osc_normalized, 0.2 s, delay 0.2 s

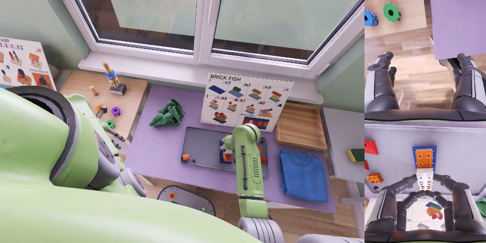R 433 -101 93, 17 3 -98, -25 97 -1, 25, tips 18 -20 146, 18 21 146, -18 4 141, -18 -6 142. L 234 445 197, 0 0 -100, 0 -100 0, 126, tips 18 74 147, 18 -74 147, -18 -74 147, -18 74 147. Base. Camera 91 23 895, 43 16 -89, 35 -94 0

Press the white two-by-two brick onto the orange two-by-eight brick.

[-0.001, 0.001, -0.022, -0.005, 0.013, 0.001, 0.84, 0.000, 0.000, 0.000, 0.000, 0.000, 0.000, 0.000, 0.000, 0.000, 0.000, 0.000, 0.000, -0.003, -0.001, 0.001, 0.000, 0.000, 0.000, -1.00, 0.000, 0.000, 0.000, 0.000, 0.000, 0.000, 0.000, 0.000, 0.000, 0.000, 0.000, 0.000, 0.000, 0.000, 0.000]
